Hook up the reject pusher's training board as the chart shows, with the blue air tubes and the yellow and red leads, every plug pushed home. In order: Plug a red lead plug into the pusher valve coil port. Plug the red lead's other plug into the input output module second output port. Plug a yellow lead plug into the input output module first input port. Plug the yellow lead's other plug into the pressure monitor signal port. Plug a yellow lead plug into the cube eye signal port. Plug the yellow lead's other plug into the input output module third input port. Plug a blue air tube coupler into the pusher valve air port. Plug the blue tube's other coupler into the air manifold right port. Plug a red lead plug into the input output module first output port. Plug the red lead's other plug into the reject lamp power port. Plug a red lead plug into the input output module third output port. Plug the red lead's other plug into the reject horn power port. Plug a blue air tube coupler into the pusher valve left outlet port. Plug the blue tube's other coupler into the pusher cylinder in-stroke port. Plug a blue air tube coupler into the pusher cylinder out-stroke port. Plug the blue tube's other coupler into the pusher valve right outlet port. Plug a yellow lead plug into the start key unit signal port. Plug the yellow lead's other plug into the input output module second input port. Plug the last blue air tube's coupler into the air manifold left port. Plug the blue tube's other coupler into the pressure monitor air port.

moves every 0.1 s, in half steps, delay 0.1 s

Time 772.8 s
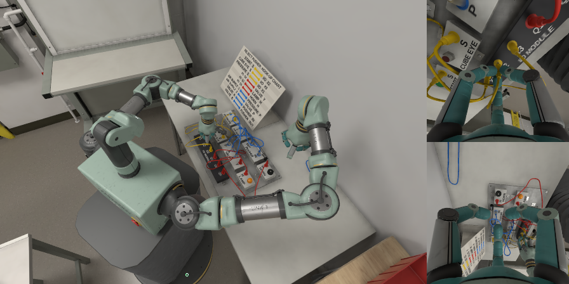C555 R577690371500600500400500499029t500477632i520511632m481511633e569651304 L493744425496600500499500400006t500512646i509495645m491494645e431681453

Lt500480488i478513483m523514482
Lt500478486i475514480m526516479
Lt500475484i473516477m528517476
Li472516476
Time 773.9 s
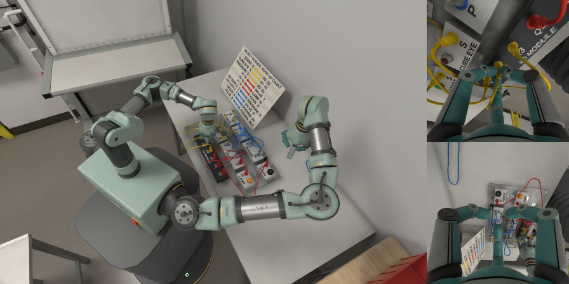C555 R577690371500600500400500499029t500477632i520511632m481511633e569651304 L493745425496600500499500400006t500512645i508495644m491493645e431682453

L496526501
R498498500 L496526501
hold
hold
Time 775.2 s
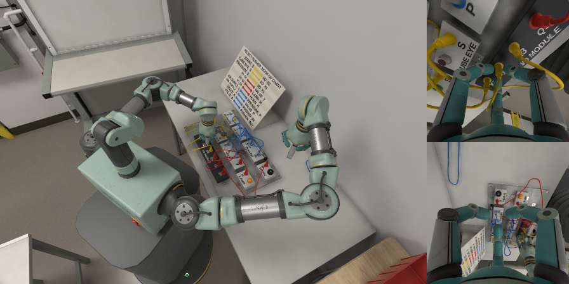C555 R577690372500600500400500499029t500477632i520511632m481511633e569651304 L493747425496600500499500400024t500521646i517490646m483490646e431683453

L498496498i501499500
Lt500499500m501500500
L498496498
L498492498
L498476498
L498452498
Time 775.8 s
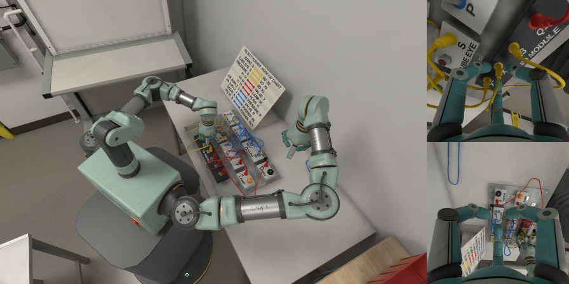C555 R577690371500600500400500499029t500477632i520511632m481511633e569651304 L493747425496600500499500400029t500523647i520489646m480488647e431683453

L498420498e502456502
R499498496500502500500 L498392498
R516506487500516500500 L503376493
R537516478500530500500 L510372488
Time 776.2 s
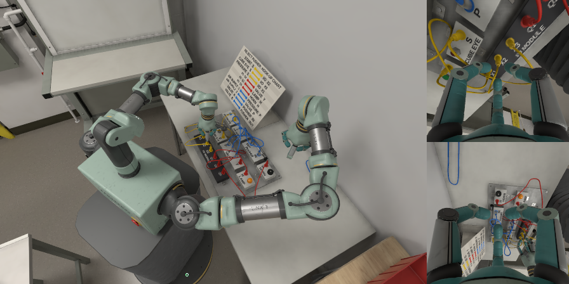C555 R577690371500600500400500500029t500477632i520511632m481511633e569651304 L493734425496600500499500400029t500523647i520489646m481488647e431676453

R561536463500546500500 L517392479500500498500
R576552457500556500500 L522416474
R583566451500562500500 L524440474
R585570451500566498500 L526452475500500498500
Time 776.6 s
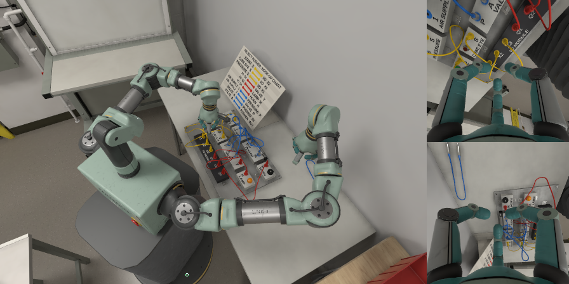C555 R587696366499600500403499525029t500477632i520511632m481511633e570655300 L496717422497600500499500400029t500523647i520489646m481488647e433664451

R583572451500566498500 L524458474
R583572451500564498500 L524462474499500496500
R583572451500564498500 L524464474
R583574451500562500500 L524468476e531490479
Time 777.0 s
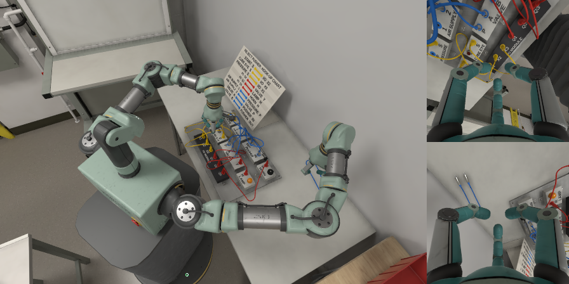C555 R602709358500600500419500559029t500477632i520511632m481511633e571662296 L501710418498600500499500400029t500523647i520489646m481488647e438658447

R579574454500560500500 L524472476502500498500
R574570457500556498500 L522476476
R563560463500550498500 L519480479502500498500
R550548469500542498500 L513482484
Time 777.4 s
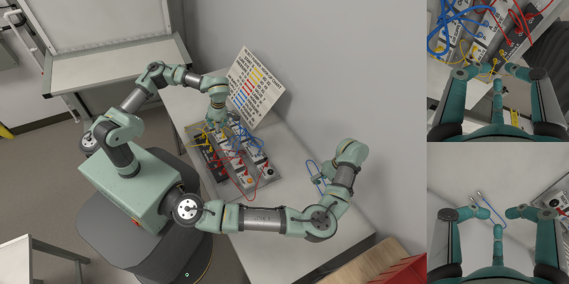C555 R615722350499600500444500583029t500477632i520511632m481511633e571669295 L506706414499600501500501400029t500523647i520489646m481488647e442656444

R535534478500530498500 L508486488500500498500
R522522484500520498500 L505490493
R511510492 L501494496500500498500
R503502495
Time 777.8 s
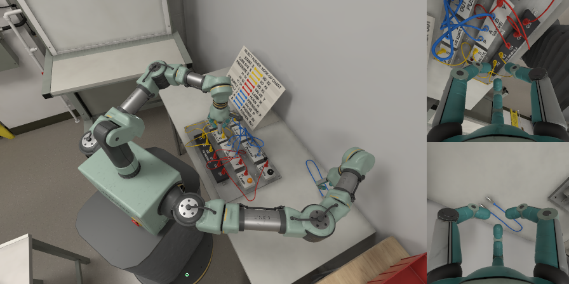C555 R622728346500600500459500591029t500477632i520511632m481511633e572672296 L508704412500600501500501400029t500523647i520489646m481488647e444655442

hold
hold
hold
B496495505
B489486513
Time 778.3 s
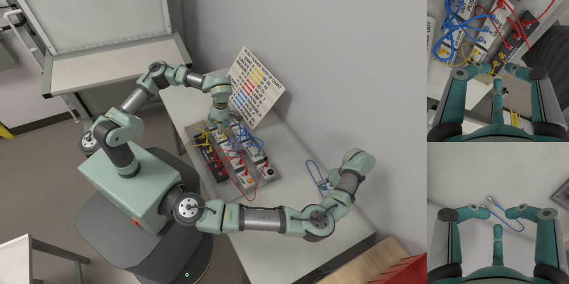C555 R622728346500600500460500592029t500477632i520511632m481511633e572673296 L508704412500600501500501400029t500523647i520489646m481488647e445655442

B480476523
B473467531
B467459538
B462453544
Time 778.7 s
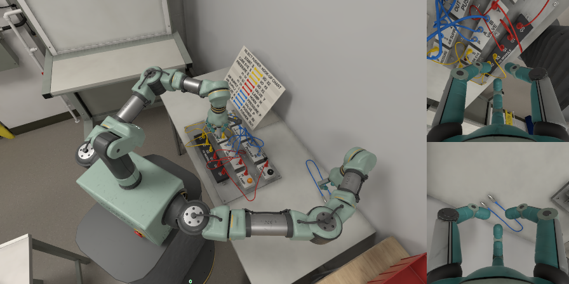C555 R624728347500600500454500589029t500477632i520511632m481511633e577673293 L505704404500600500507500400029t500523647i520489646m481488647e441655432

B459449548
B458447549
B459448549
B461450546
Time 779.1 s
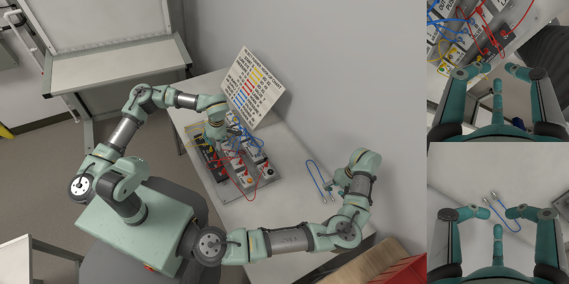C555 R629728347500600500442500581029t500477632i520511632m481511633e588673288 L503704387500600501520501402029t500523647i520489646m481488647e436655407

B465455542
B470462535
B477471528
B484481519
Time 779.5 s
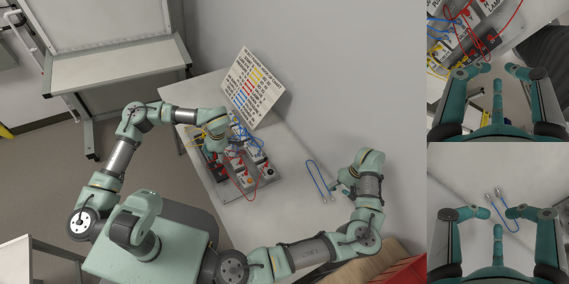C555 R633729348500600500433500574029t500477632i520511632m481511633e599673286 L504704373500600501531501405029t500523647i520489646m481488647e433655385

B492491509
hold
hold
hold
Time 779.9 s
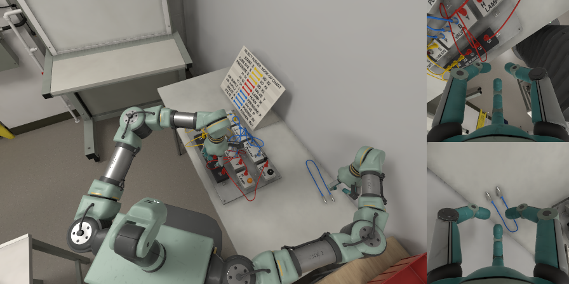C555 R633728349500600500431500573029t500477632i520511632m481511633e602673285 L503704372500600501534500406029t500523647i520489646m481488647e433655378

hold
hold
hold
hold
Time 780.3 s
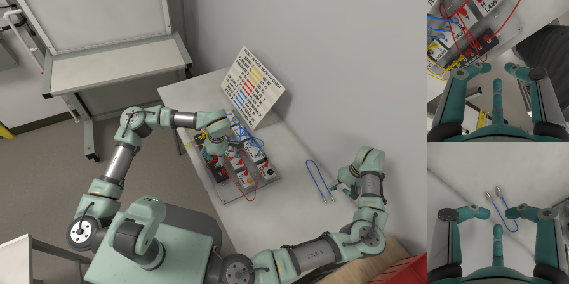C555 R633728348500600500431500573029t500477632i520511632m481511633e602673284 L503704371500600501534501406029t500523647i520489646m481488647e433655378

hold
hold
hold
hold
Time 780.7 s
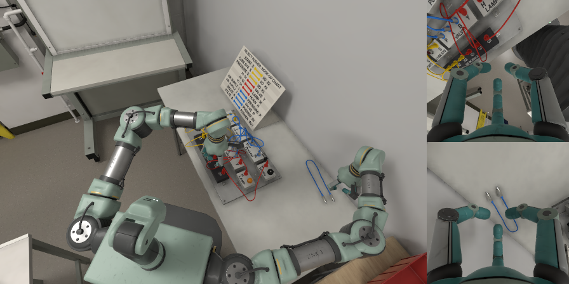C555 R633728349500600500431500573029t500477632i520511632m481511633e602673285 L503704371500600501534501406029t500523647i520489646m481488647e433655378

R497510496
R497526496500502500500
R497556496
R497582496500504500500
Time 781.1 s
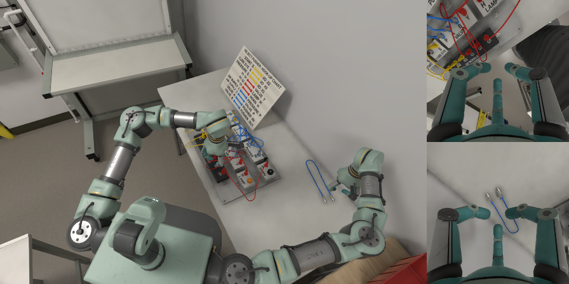C555 R633731349500600500432500573029t500477632i520511632m481511633e602673284 L503704371500600501534501406029t500523647i520489646m481488647e433655378

R499604496500504500500
R499614494502504500500
R499608496502504500500
R497598494
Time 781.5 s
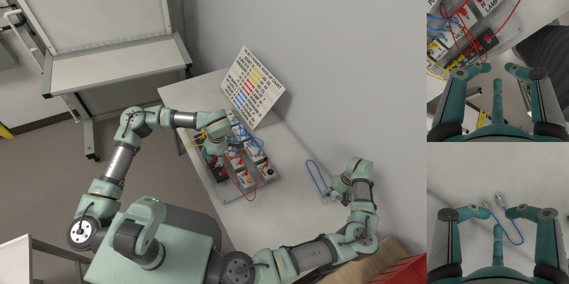C555 R633748348500600500433500574029t500477632i520511632m481511633e602681285 L503704371500600501534501406029t500523647i520489646m481488647e433655378

R497580496
R497564496
R498546498
R498530498
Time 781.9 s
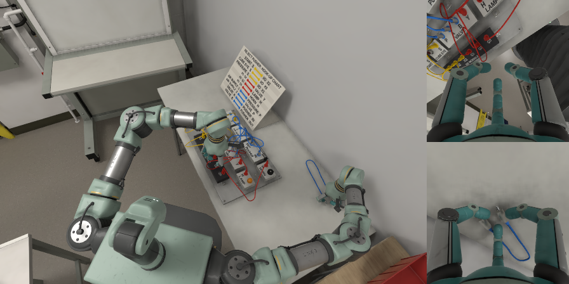C555 R634762348500600500434500575029t500477632i520511632m481511633e602688286 L503704371500600501534501406029t500523647i520489646m481488647e433655378

R498516498
hold
Rt500500501
Rt500504501i497499501m503498501
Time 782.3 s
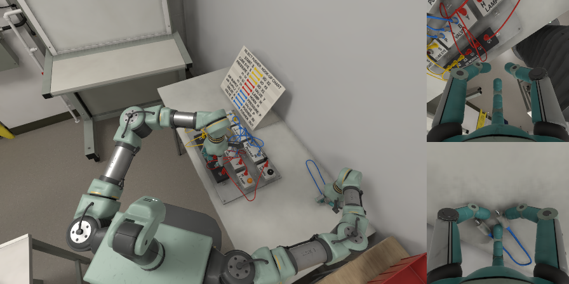C555 R634765348500600501434500575029t500477632i520511632m481511632e601690287 L503704371500600501534501406029t500523647i520489646m481488647e433655378

Rt500505501i496498501
Rm504497500
Rt500503500i496498500m504497500
Rt500503500i496498500m504498500
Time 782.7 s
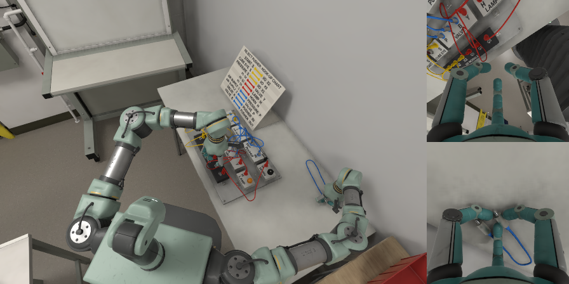C555 R634765348500600501434500575020t500482632i516509632m485509632e601690287 L503704371500600501534501406029t500523647i520489646m481488647e433655378

Rt500503500i500501500m499501500
Rt500503500
Rt500500499i498499499m502499499
Rt500502499i493496497m507496497
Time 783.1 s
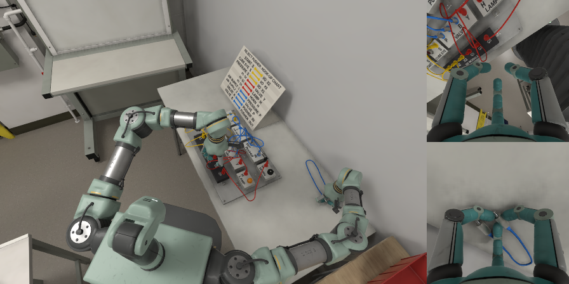C555 R634765348500600501434500575017t500485632i515509632m485508632e601690287 L503704371500600501534501406029t500523647i520489646m481488647e433655378

Rt500504497i490493494m511494494
Rt500506497i489494494m510495494
Ri490494494m508498496
Rm506501498
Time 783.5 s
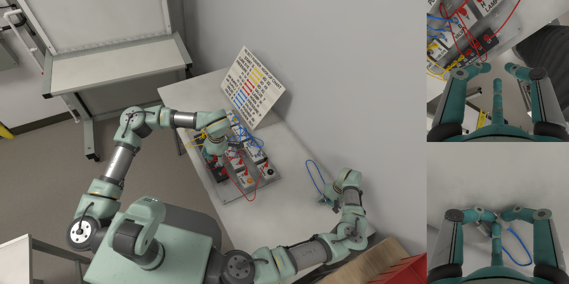C555 R634765348500600500434500575011t500486631i514508631m490503629e601690287 L503704371500600501534501406029t500523647i520489646m481488647e433655378

Ri491494495
Rm507501497
hold
hold
R497494496
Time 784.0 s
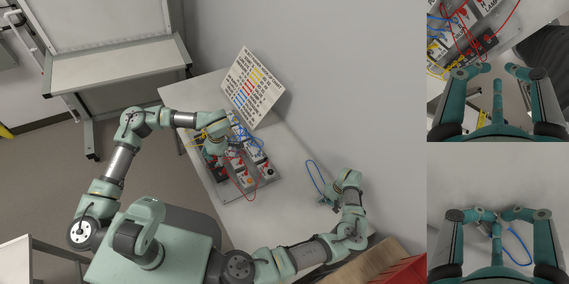C555 R634765348500600500434500575011t500487631i514508631m490504630e601690287 L503704371500600501534501406029t500523647i520489646m481488647e433655378

R497488496
R497478496i491493494m507502497
R496468499i490492493
R496450499
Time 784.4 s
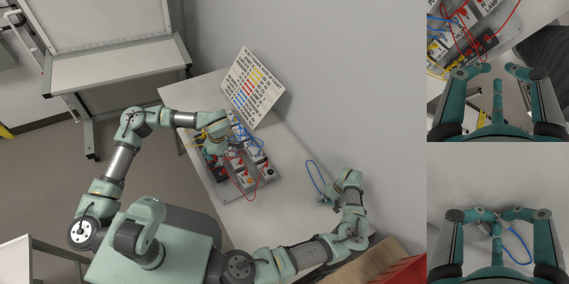C555 R634764348500600500434500575011t500487631i514508632m490504630e601689286 L503704371500600501534501406029t500523647i520489646m481488647e433655378

R492434501 L498496498501502496500
R481410509500496500500 L508492501501510484500
R467392522502492502500 L523488504503520467500
R451388535507480503500m507503498 L538484508508530450500
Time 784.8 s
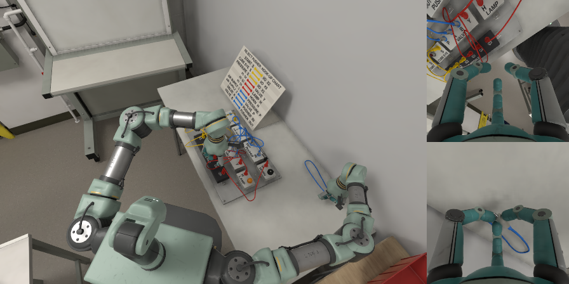C555 R632753349500600500433500574011t500487631i514508632m490504630e602685285 L504703371505600501531500405029t500523647i520489646m481488647e433655379

R438396543511468504500 L550482510512538437500
R431414548513456506500 L558482508517542430500
R429428549517448507500 L564484509520542428500
R428440551519444507500e498490514 L570486508524538429500e469610511
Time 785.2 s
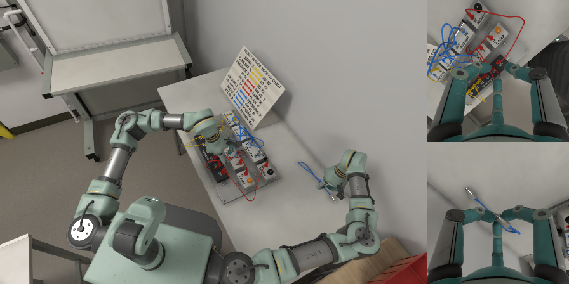C555 R623737356497600506421494561011t500487631i515508632m490505630e602678285 L514701373539592503509499400029t500523647i520489646m481488647e425664382

R429448551521440505500e494486513 L575490512528536428500
R428454551523440502500 L579494511531532430500
R429458551525438502500 L581500513533530431500
R428462551527438502500 L587504512536524435500
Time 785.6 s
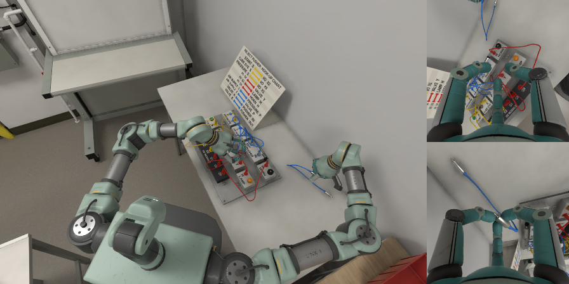C555 R611729365491598516405486529011t500487631i515508632m490505631e602676286 L528699375572569504491515402029t500523647i520489646m481488647e421682384

R429466551528438499500i490492492 L593510511536522437500
R431470548530438497500 L603518511537516441500
R433472546530440495500 L611528509533514446500
R438476543530444495500 L619542510529508455500e582598443
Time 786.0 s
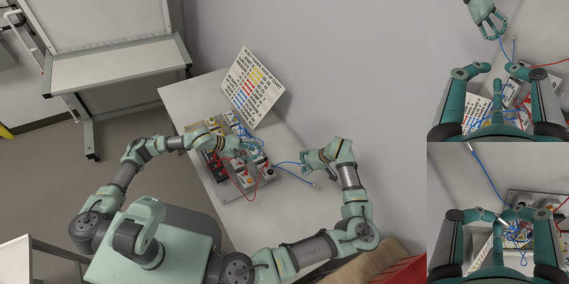C555 R600724374484595527401486492011t500487631i515507632m490505630e602675288 L545700378592539504488538408029t500523647i520489646m481488647e425702380

R446480538525452494500m506503498 L621552510521506466500e592574442
R458486527521464494500 L613558507513502480500
R469488520515476495500 L598558506
R481492509510486498500 L576550503
